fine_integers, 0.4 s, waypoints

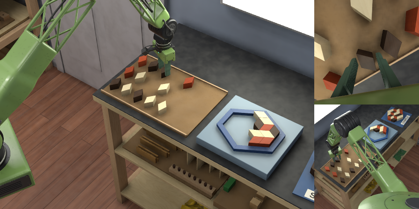R 861 230 29, 0 0 -100, -3 100 0, 45. Base. Camera 121 -1264 1485, 30 64 -70, 89 -46 -4
86133,23036,2907,-406,31387,-10,4523,0,0,0

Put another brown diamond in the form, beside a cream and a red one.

86128,23048,2933,-414,31373,-32,2423,-24,41,5
